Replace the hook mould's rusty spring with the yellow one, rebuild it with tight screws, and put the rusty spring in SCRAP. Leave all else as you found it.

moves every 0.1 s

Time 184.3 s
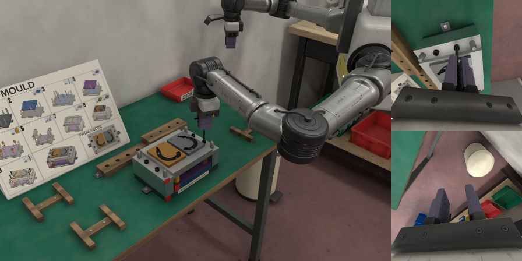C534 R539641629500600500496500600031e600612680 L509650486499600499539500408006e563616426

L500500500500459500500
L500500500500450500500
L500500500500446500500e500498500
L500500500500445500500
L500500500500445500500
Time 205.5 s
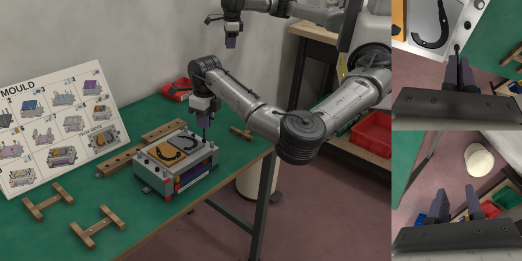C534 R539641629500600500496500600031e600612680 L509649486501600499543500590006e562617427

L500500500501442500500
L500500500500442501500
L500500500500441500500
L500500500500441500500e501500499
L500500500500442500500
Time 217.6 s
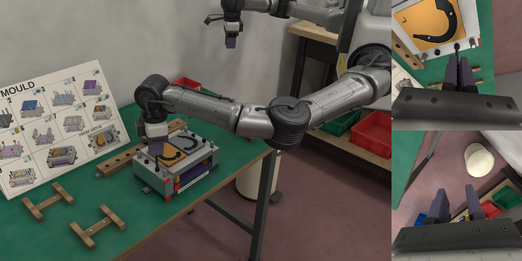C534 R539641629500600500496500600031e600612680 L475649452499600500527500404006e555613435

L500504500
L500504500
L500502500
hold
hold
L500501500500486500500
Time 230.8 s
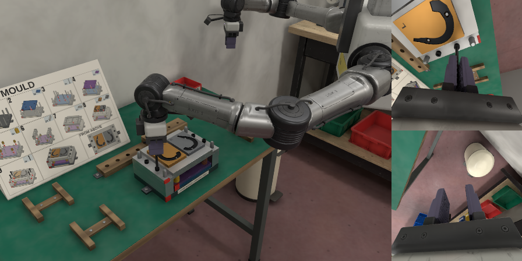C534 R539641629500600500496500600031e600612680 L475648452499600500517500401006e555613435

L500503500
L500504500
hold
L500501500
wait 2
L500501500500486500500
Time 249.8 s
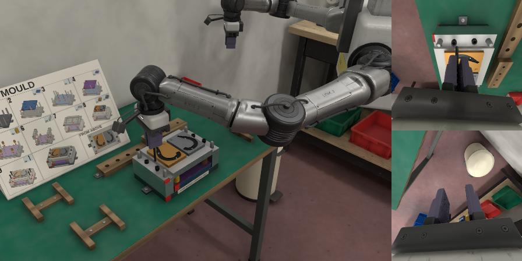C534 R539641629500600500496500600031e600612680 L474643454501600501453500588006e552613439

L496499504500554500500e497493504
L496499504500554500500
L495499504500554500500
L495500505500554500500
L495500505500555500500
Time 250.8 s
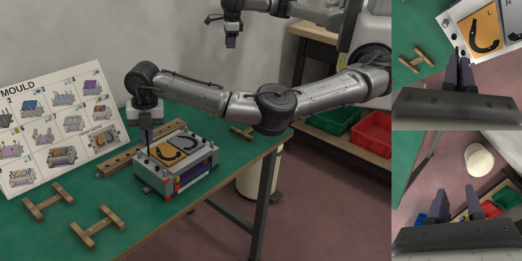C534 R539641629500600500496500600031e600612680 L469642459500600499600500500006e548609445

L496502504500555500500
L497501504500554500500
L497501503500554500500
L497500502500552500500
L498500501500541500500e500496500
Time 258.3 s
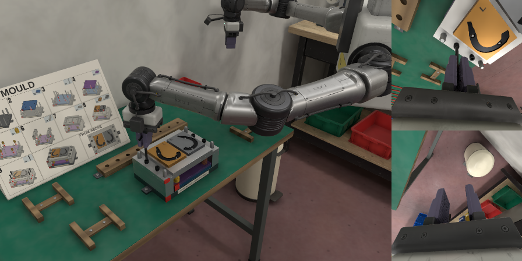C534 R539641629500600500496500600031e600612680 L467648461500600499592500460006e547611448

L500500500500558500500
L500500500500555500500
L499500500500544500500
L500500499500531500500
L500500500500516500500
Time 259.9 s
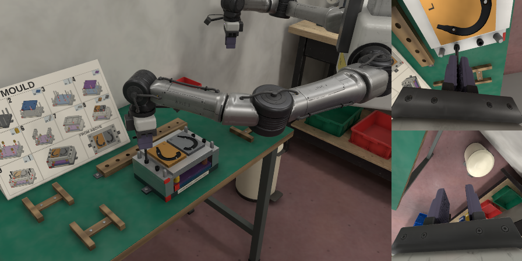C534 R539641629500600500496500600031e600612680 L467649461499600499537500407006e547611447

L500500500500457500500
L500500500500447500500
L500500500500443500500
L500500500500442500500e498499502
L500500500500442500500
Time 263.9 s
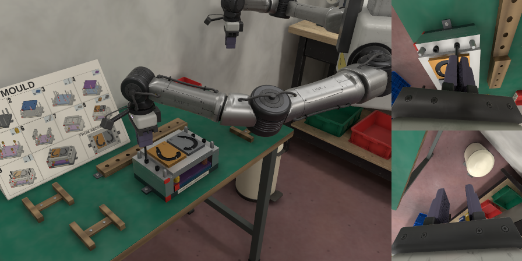C534 R539641629500600500496500600031e600612680 L467647461501600501468500595006e546613449

L500500500500558500500
L500500500500558500500
L500500500500558500500e500496499
L500500500500558500500
L500500500500558500500
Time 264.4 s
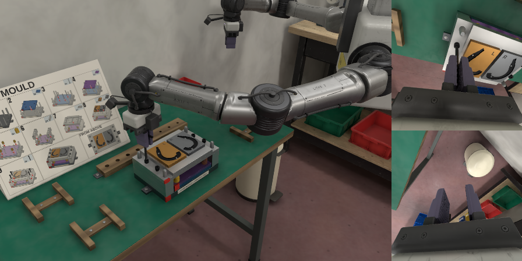C534 R539641629500600500496500600031e600612680 L467647461501600499569500572006e546612449

L500500500500558500500
L500500500500558500500
L500500500500558500500e502497497
L500500500500558500500
L500499500500558501500
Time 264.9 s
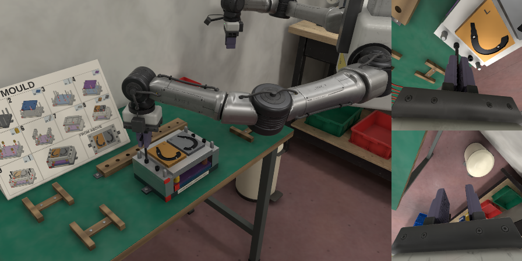C534 R539641629500600500496500600031e600612680 L467647461500600499596500471006e547611448

L500499500500558501500
L500500500500558500500
L500500500500556500500e500496498
L499500500500544500500
L499500499500530500500
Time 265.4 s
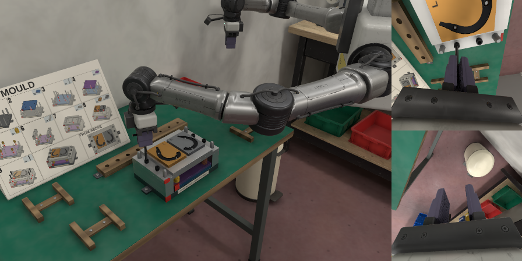C534 R539641629500600500496500600031e600612680 L467647461499600500531500405006e547610447

L500501500500516500500
L501502500
L500503500
L500503500
L500503500
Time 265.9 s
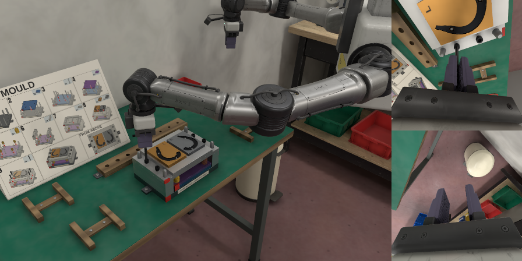C534 R539641629500600500496500600031e600612680 L467648461498600500522500403006e547611447

L500503500
L500502500
hold
hold
L500500500500486500500
L500500500500471500500
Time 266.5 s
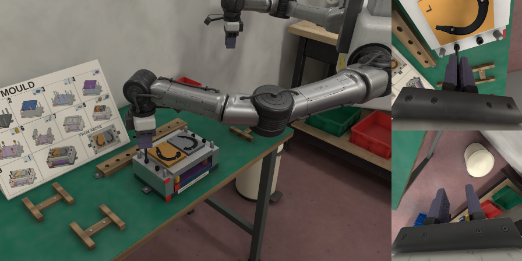C534 R539641629500600500496500600031e600612680 L467649461498600500531500405006e548612447

L500500500500457500500
L500500500500447500500
L500500500500443500500e498499502
L500500500500442500500
L500500500500442500500
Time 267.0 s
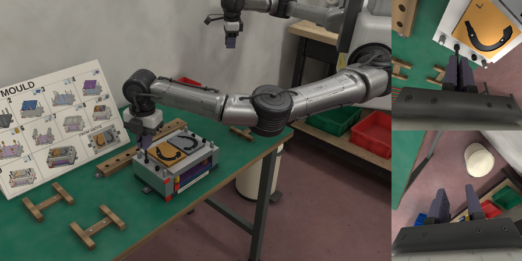C534 R539641629500600500496500600031e600612680 L467649461499600499596500471006e547612448

L500500500500442500500
L500500500500442500500e498498502
L500500500500441500500
L500500500500442500500
L500500500500442500500
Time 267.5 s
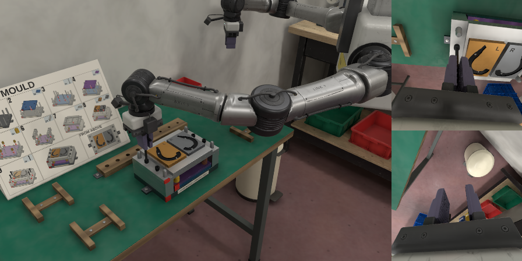C534 R539641629500600500496500600031e600612680 L467649461501600499569500573006e547612449

L500500500500442500500
L500500500500442500500
L500500500500442500500
L500500500501441500500e502500498
L500500500501442500500
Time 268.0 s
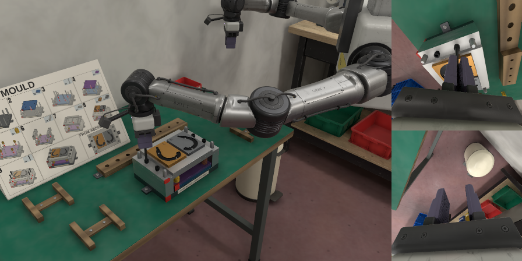C534 R539641629500600500496500600031e600612680 L467649461501600501466500594006e546614449

L500500500500442500500
L500500500500442500500
L500500500500441500500
L500500500500441500500e501501498
L500500500500442500500
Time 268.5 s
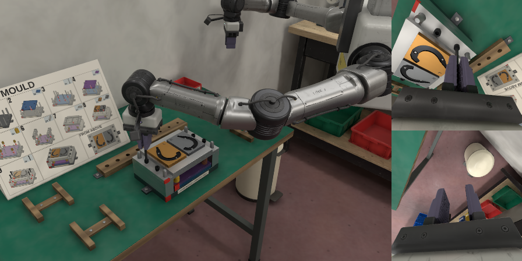C534 R539641629500600500496500600031e600612680 L467649461500600501401500511006e547615449

L500500500500442500500
L500500500500444500500
L500500500500455500500
L500500500500469500500
L500500500500484500500
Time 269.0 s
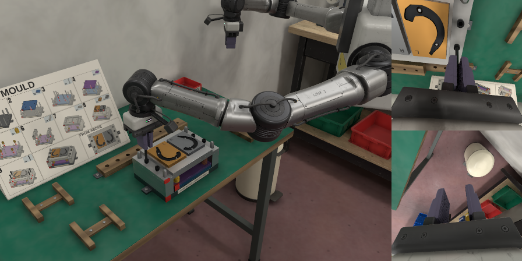C534 R539641629500600500496500600031e600612680 L467649461499600501429500430006e547617449

hold
hold
L500497500500501500500
L500493500500504500500
L500493500500516500500e500493499
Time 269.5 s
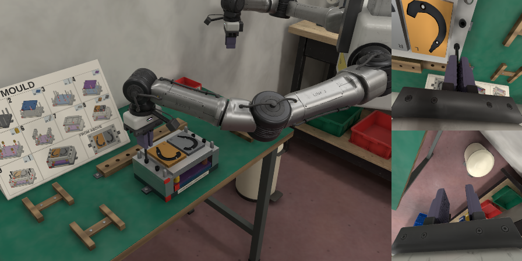C534 R539641629500600500496500600031e600612680 L467648461499600501430500428006e547617449

L500497500500529500500e499493499
L500499499500542500500
L500500500500552500500
L500500501500557500500
L500500500500558500500
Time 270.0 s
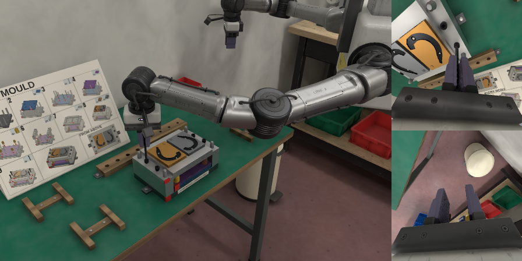C534 R539641629500600500496500600031e600612680 L467647461500600502400500503006e547614449

L500500500500558500500
L500500500500558500500e499496501
L500500500500558500500
L500500499500558500500
L500500500500558500500
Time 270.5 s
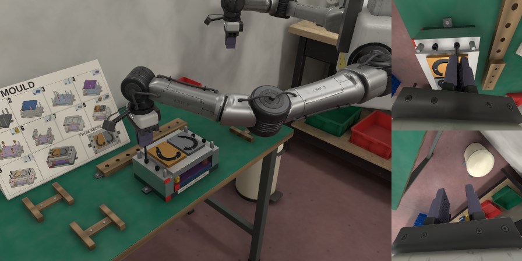C534 R539641629500600500496500600031e600612680 L467647461501600501457500590006e546613450

L500500500500558500500e499495500
L500500500500558500500
L500499499500557500500
L500500500500558500500
L500500500500558500500
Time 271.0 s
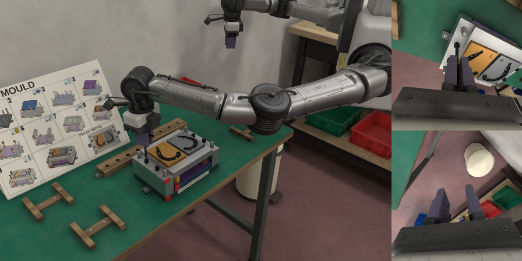C534 R539641629500600500496500600031e600612680 L467647461502600499561500579006e546612450

L500500500500558500500e501497498
L500500500500558500500
L500500500500558501500
L500500500500558501500
L500500500500558500500
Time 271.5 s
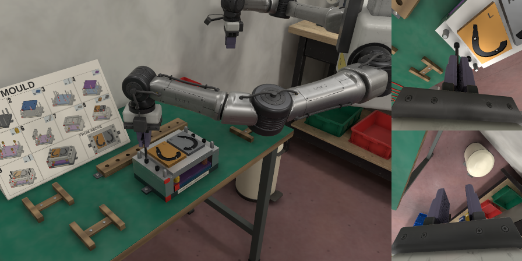C534 R539641629500600500496500600031e600612680 L467647461500600499598500481006e547611448

L500500500500558500500e500497498
L499500500500558500500
L500500500500555500500
L500500500500544500500
L500500500500531501500
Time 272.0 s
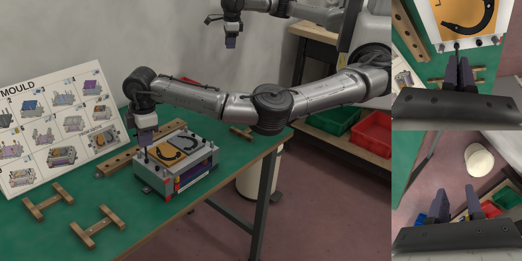C534 R539641629500600500496500600031e600612680 L467647461499600499536500407006e547611447

L500500500500516501500
L500501500
L500502500
L500503500
L500504500
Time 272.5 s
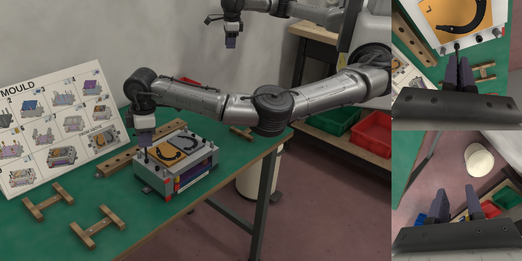C534 R539641629500600500496500600031e600612680 L467648461498600500522500403006e548611447

L500504500
hold
hold
L500500500500486500500e499497500
L500500500500471500500
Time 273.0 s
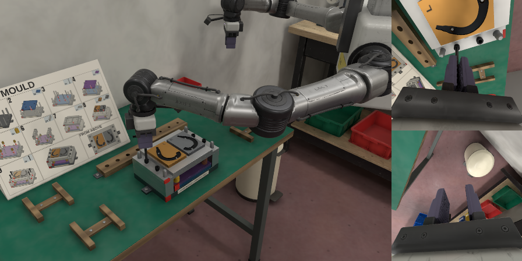C534 R539641629500600500496500600031e600612680 L467649461498600499531500405006e548611447

L500500500500457500500
L500500500500447500500
L500500500500443500500
L500500500500442500500e499499502
L500500500500442500500
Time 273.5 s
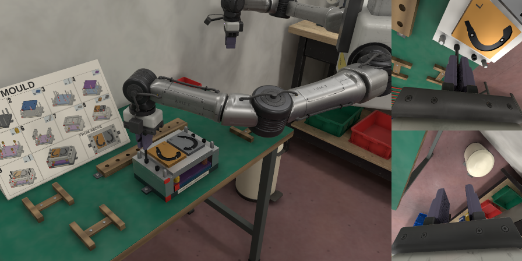C534 R539641629500600500496500600031e600612680 L467649461499600498596500471006e547612448

L500500500500442500500
L500500500500442500500
L500500500500442500500
L500500500501441500500e499498501
L500500500501441500500
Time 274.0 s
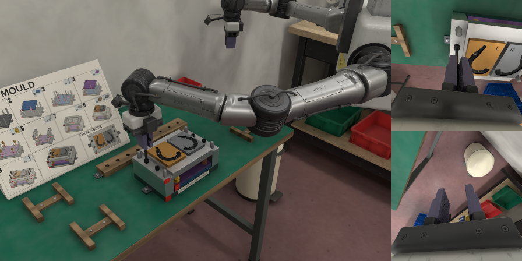C534 R539641629500600500496500600031e600612680 L467649461501600499569500573006e546612449

L500500500500442500500
L500500500500442500500
L500500500500442500500
L500500500500442500500
L500500500500441500500
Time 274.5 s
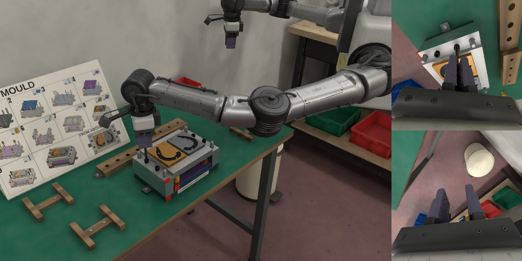C534 R539641629500600500496500600031e600612680 L467649461502600500466500594006e546614450

L500500500500442500500e501499498
L500500500500442500500
L500500500500442500500
L500500500500442500500
L500500500500442500500
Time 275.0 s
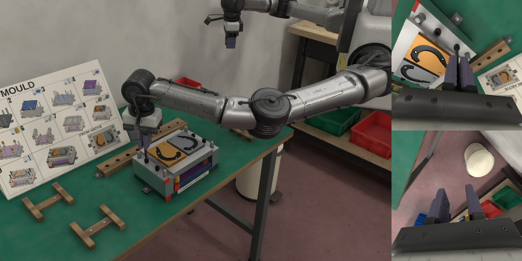C534 R539641629500600500496500600031e600612680 L467649461500600501401500512006e547615449

L500500500500442500500
L500500500500444500500e501500498
L500500500500455500500
L500500500500469500500
L500500500500484500500
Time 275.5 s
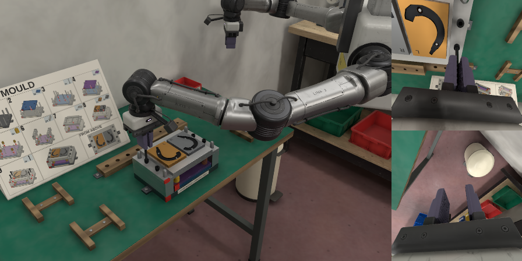C534 R539641629500600500496500600031e600612680 L467649461499600501429500430006e547616449

hold
hold
L500497500500501500500
L500493500500504500500
L500493500500515500500
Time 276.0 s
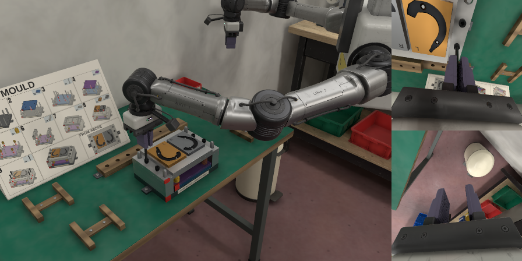C534 R539641629500600500496500600031e600612680 L467647461499600501430500429006e547615449

L500497500500529500500
L500500500500543500500
L501500500500553500500
L500500500500557500500
L500500500500557500500e499496501
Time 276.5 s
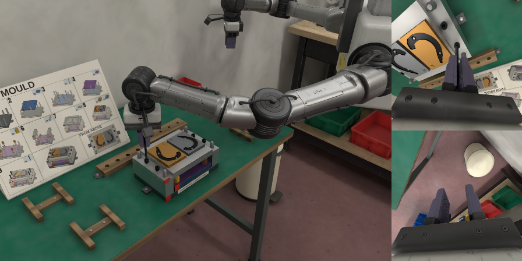C534 R539641629500600500496500600031e600612680 L467647461500600502400500503006e547615449

L500500500500558500500
L500500499500558500500
L500500500500558500500
L500500500500558500500e500495500
L500500500500558500500
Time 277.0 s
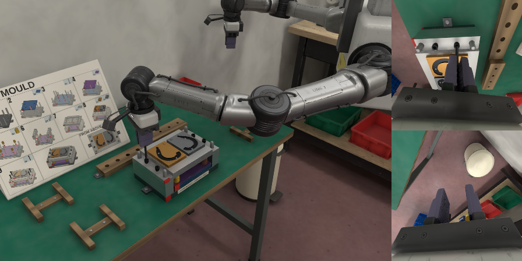C534 R539641629500600500496500600031e600612680 L467647461502600501457500590006e546613450

L500499499500558500500
L500500500500558500500
L500500500500558500500
L500500500500558500500
L500500500500558500500e501497498
